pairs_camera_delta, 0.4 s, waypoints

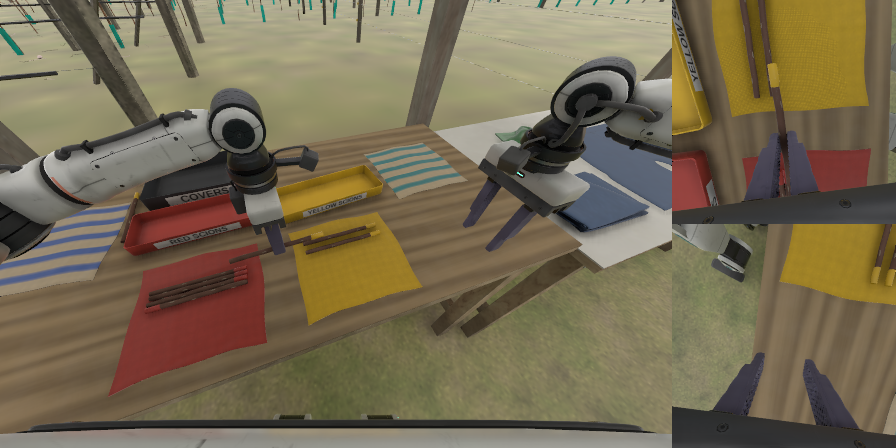R 296 18 454, 0 66 75, -34 -71 62, 54. L -122 44 472, 0 66 75, 36 70 -61, 11. Base. Head 0 49. Camera 466, 0 -66 -75

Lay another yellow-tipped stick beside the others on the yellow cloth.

R: position x=+0 y=+0 z=+0 rotation rx=+0.0 ry=-0.1 rz=+0.1 | L: position x=+119 y=-4 z=+38 rotation rx=+0.3 ry=+1.2 rz=+0.9 grip=-1 | base forward=+0 left=+0 turn_left=+0.0 | head pan=+0.1 tilt=+0.0
